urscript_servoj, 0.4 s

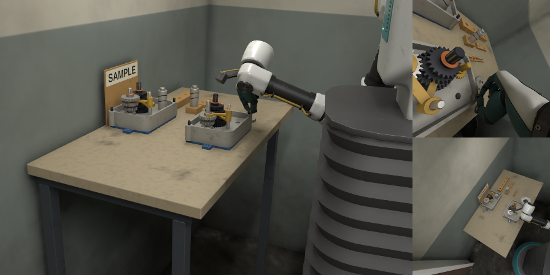R joints 2 14 110 -28 -100 46, 361 -411 856, -22 -19 -96, 53 -85 5, 0, tips 18 36 106, 19 54 108, 7 45 63, -10 43 56, -22 42 50. Torso joints 359. Base. Camera 186 857 1261, 22 -91 -36, -97 -25 4
servoj([0.0418, 0.2440, 1.9116, -0.4959, -1.7398, 0.8103])
rq_move(255)
set_thumb([0.018, 0.036, 0.106])
set_index([0.019, 0.054, 0.108])
set_middle([0.007, 0.045, 0.063])
set_ring([-0.010, 0.043, 0.056])
set_little([-0.022, 0.042, 0.050])
set_torso([0.359])
set_base([0.000, 0.000, 0.0000])

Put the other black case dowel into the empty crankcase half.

servoj([0.0366, 0.2717, 1.9360, -0.4453, -1.7561, 0.8275])
set_thumb([0.019, 0.040, 0.105])
set_index([0.020, 0.049, 0.105])
set_ring([-0.010, 0.042, 0.056])
set_little([-0.021, 0.041, 0.051])
